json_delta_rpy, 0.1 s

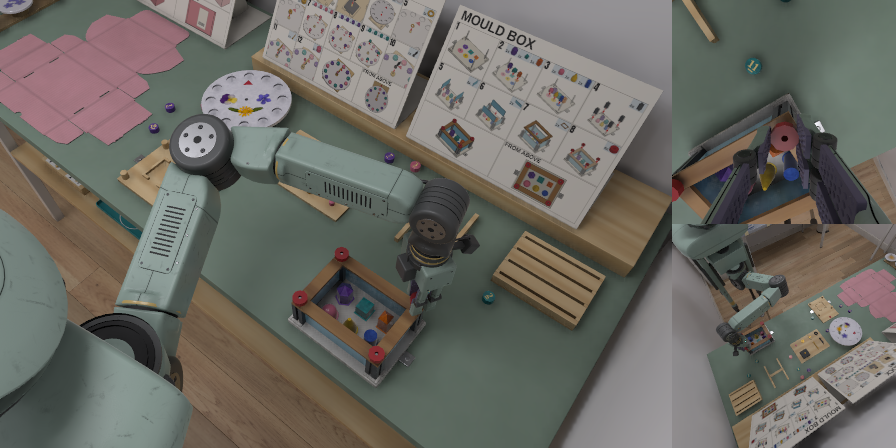R 612 -265 119, 0 0 -100, -65 -76 0, 25. Base. Camera 133 -368 987, 51 28 -81, 48 -88 0

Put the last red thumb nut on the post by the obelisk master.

{"arm": {"position": {"x": -0.1, "y": 0.0, "z": -3.1}, "grip": 0.00}}
